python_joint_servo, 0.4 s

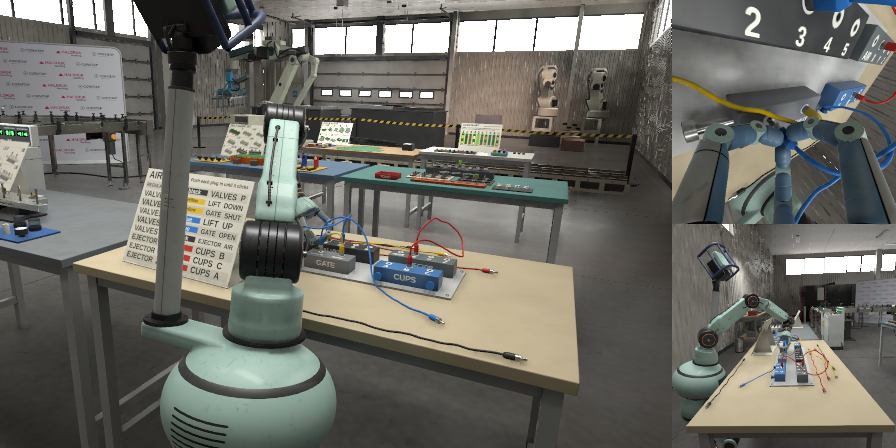R joints -30 38 79 -33 88 153, 452 128 84, -16 -64 -75, -30 -69 66, 9, tips 0 -10 130, 13 4 133, -13 6 133. Torso joints 218. Base. Camera -810 -482 510, 88 39 -25, 41 -91 3
arm.servo_j([-0.516, 0.660, 1.375, -0.578, 1.532, 2.669])
arm.gripper.move(0.009)
arm.move_thumb(0.000, -0.010, 0.130)
arm.move_index(0.013, 0.004, 0.133)
arm.move_middle(-0.013, 0.006, 0.133)
torso.move(0.218)
base.move(0.000, 0.000, 0.000)

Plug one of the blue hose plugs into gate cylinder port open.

arm.servo_j([-0.515, 0.668, 1.375, -0.580, 1.524, 2.672])
arm.gripper.move(0.000)
arm.move_thumb(0.000, -0.008, 0.129)
arm.move_index(0.004, 0.003, 0.127)
arm.move_middle(-0.004, 0.002, 0.127)
